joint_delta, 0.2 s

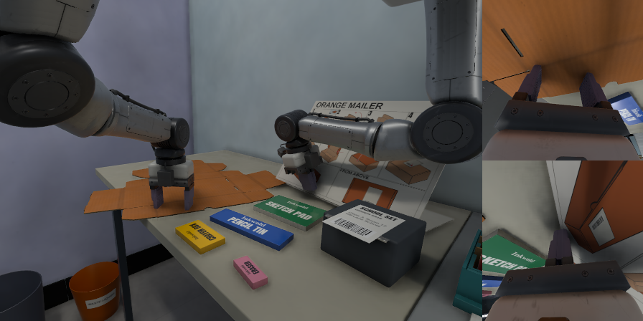R joints -15 -8 -1 109 -20 -108 8, 255 -220 36, -25 -19 -95, -18 -95 24, 0. L joints 38 21 -76 80 43 -75 9, 446 92 15, 0 0 -100, -76 -66 0, 67. Torso joints 498. Base. Camera -85 368 260, 70 -67 -23, -69 -72 1

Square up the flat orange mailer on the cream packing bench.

R496516508506510499481500 L495497497466502523475501 T498 B500500500
